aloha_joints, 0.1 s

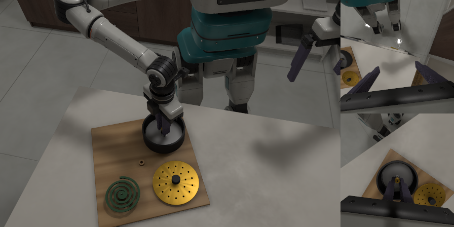R joints 109 66 -121 116 -89 75 -70, 397 -318 55, 0 0 -100, 89 46 0, 17. L joints 111 29 -87 97 -70 101 -109, 428 103 261, 0 0 -100, 0 100 0, 128. Torso joints 351. Base. Camera 881 -391 813, -57 11 -81, 19 98 0
[1.935, 0.503, -1.510, 1.690, -1.221, 1.760, -1.911, 1.00, 1.902, 1.154, -2.106, 2.023, -1.551, 1.309, -1.214, 0.13, 0.351, 0.000, 0.000, 0.000]

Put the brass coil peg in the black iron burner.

[1.935, 0.503, -1.510, 1.690, -1.221, 1.760, -1.911, 1.00, 1.878, 1.147, -2.112, 2.014, -1.569, 1.286, -1.212, 0.26, 0.351, 0.000, 0.000, 0.000]
